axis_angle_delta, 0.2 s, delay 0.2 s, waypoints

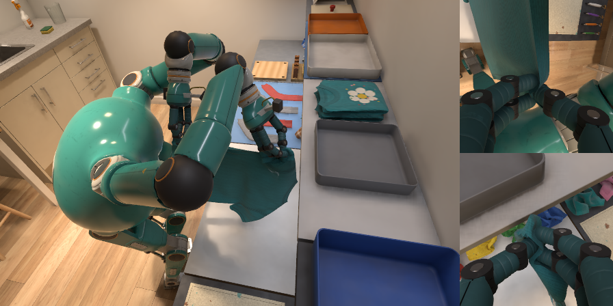R 499 -255 412, 43 -45 -79, -73 -68 -1, 0, tips 0 -6 146, 12 7 147, -12 5 146. L 243 -153 418, -19 -50 -85, -31 -79 53, 0, tips 0 5 146, 12 -7 146, -12 -7 147. Base. Camera 334 -692 877, 6 70 -71, 99 -15 -7

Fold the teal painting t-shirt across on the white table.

right position: -0.7 -1.7 1.5; rotation: 0.00 0.01 -1.00 3.9; gripper: 0.0; thumb: 0.0 3.0 -2.0; index: 0.0 -2.5 -1.4; middle: 0.0 -2.2 -1.3
left position: -0.8 -1.6 2.4; rotation: -0.93 0.38 -0.02 2.9; thumb: 0.0 -3.0 -2.0; index: 0.0 2.4 -1.3; middle: 0.0 2.4 -1.3
